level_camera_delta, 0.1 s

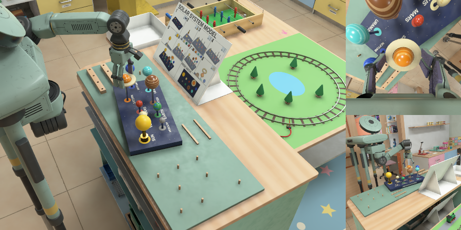R -195 873 1135, 0 100 0, -41 0 -91, 82. Base. Camera 1029, 0 69 73, 100 0 0

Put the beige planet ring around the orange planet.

R500501500500500500512 B500500500
